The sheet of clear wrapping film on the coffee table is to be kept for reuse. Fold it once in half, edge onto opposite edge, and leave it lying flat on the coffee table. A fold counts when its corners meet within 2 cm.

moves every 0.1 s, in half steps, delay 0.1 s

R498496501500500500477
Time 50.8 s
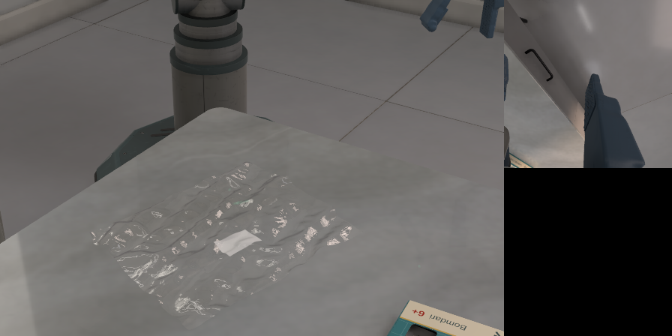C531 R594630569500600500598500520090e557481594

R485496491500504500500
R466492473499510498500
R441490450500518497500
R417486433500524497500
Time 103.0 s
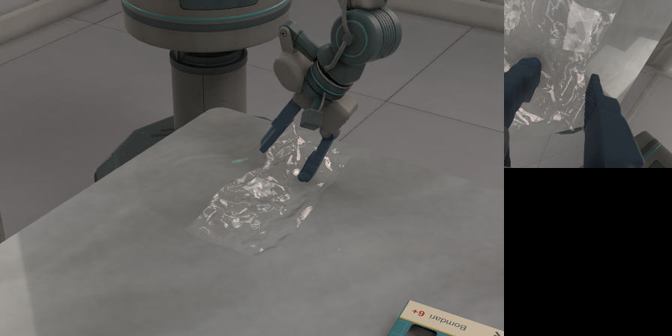C531 R505663531449583525426444536060e520525555

hold
hold
R495512504494500489500
R494520505489500476500
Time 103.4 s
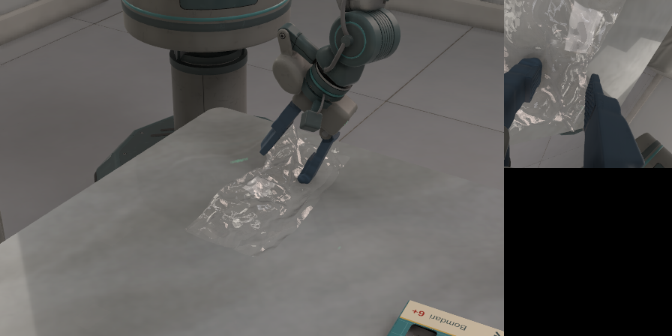C531 R505664531453585523423448537059e519523555

R491522505487500470500
R491524505487500470500
R494524505486500473500
R494522505486500473500
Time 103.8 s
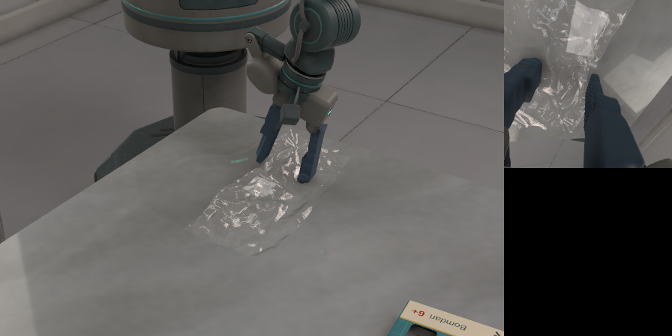C531 R504668532474596513414471541060e511516554

R495524504486500473500
R495522504487500474500
R497514502493500485500
hold
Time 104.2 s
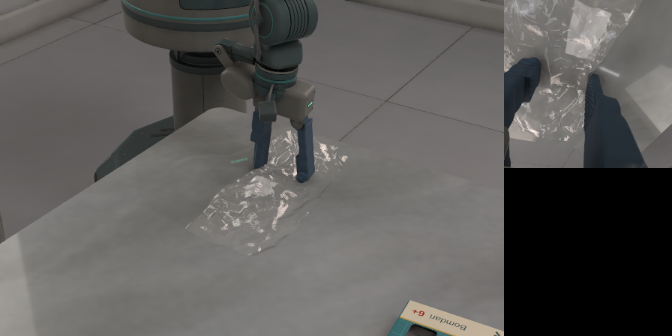C531 R504671532492600504410491543060e503515552

R500504503
hold
R500500503
R500484503
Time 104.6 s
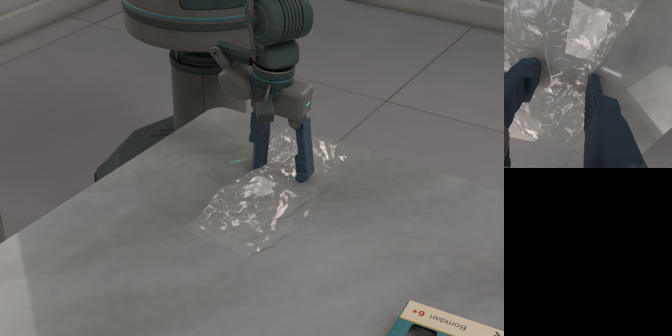C531 R504671532492600504410491543060e503515552

R500460503501500504500
R501428504503500510500
R503408508508500517500
R511410517513500523500
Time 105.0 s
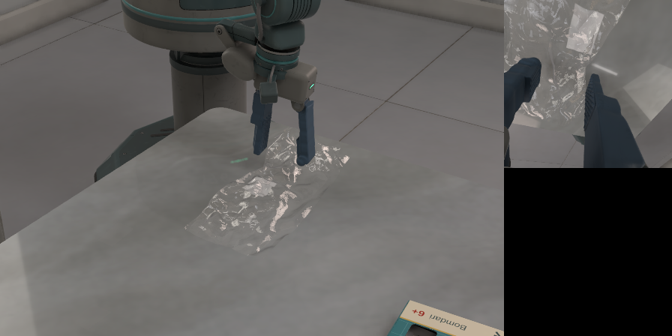C531 R504658533485599507411484543060e505504557

R519426531515500529500
R520448535515500532500
R519464531515500532500
R515478526515500529500
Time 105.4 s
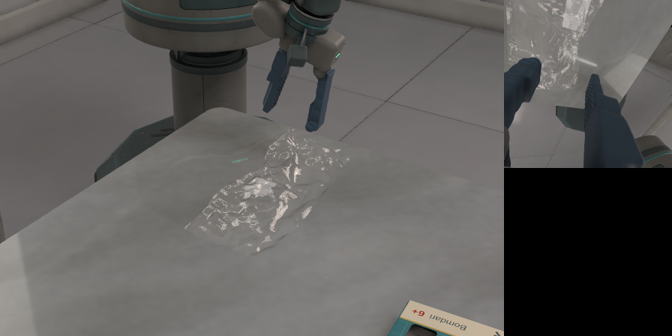C531 R508646539464592517417461540060e516499563

R513486523513500523500
R509492518510500520500
R505494513508500517500
R503496508
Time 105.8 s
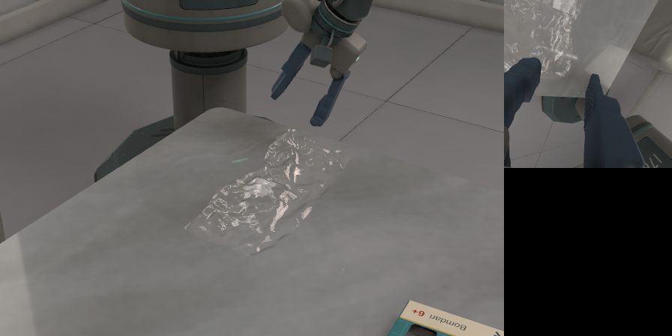C531 R510645543450584523424445536060e523504564

hold
hold
hold
R500502503497504492500
R499508506492506483500
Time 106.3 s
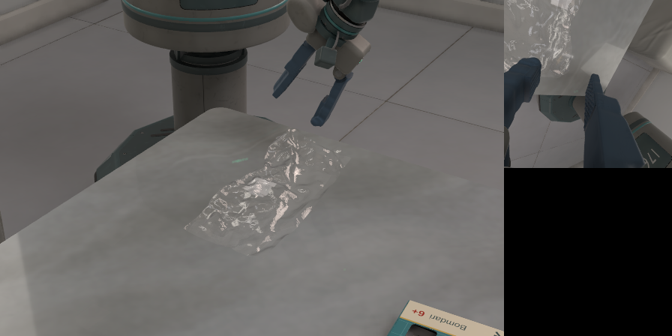C531 R511645543450583524425445536060e523504564

R499516508486508473500
R499522508482508464500
R501528507479508460500
R501534507479506460500
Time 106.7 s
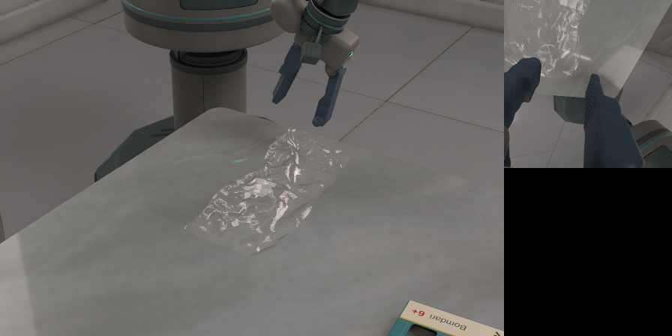C531 R511648544467593518419462544060e518499564

R501536507479504463500
R501534504480504465500
R501526502483502472500
R496514498
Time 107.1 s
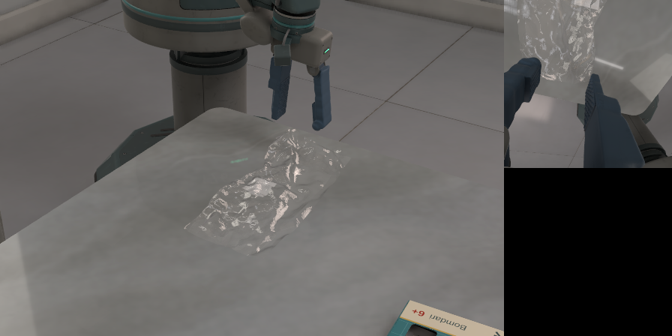C531 R511657546497600503414496551060e507499560

hold
R500498500499500498500
hold
hold
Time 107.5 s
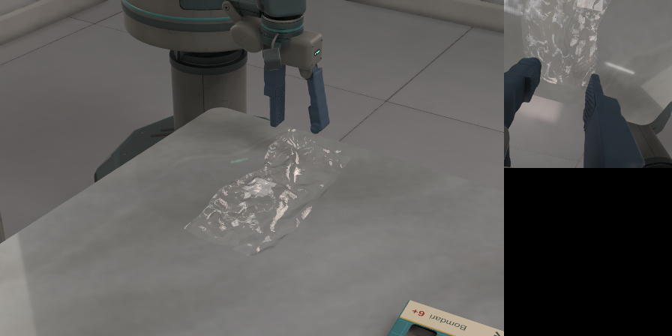C531 R511658545500600500414500551060e507499560

R503506500501504502490
R503516500502506503500
R501522502504504505500
R500522503505502506500
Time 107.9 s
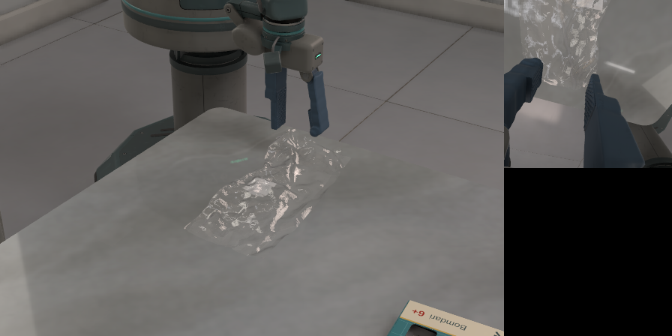C531 R511661545499600501415498553050e508502558

R498526501502500506500
R498528501501500504500
R498530501
R498528501
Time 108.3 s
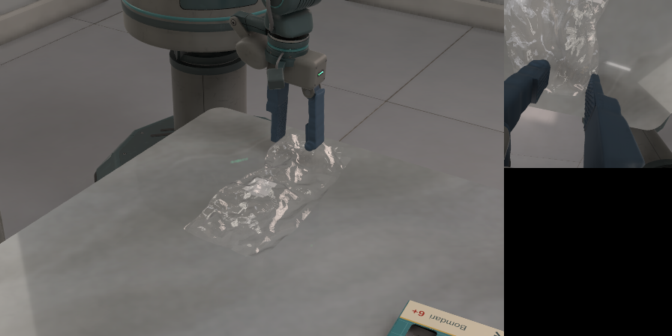C531 R511667545495600503416494554050e510509556

R500524500500500500500
R501518502
R500510503
hold
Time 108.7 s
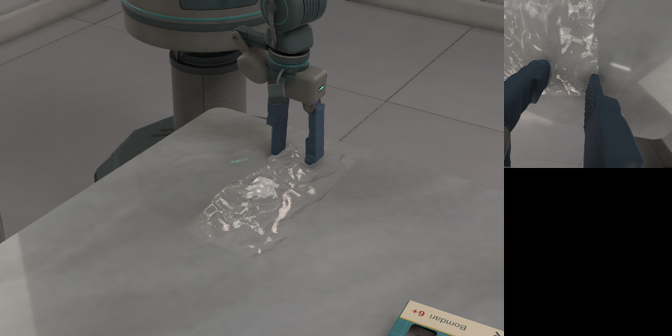C531 R511671545495600504416494554050e511512555

hold
R500482503501500502500
R500456503504500505500
R500424497506504511500
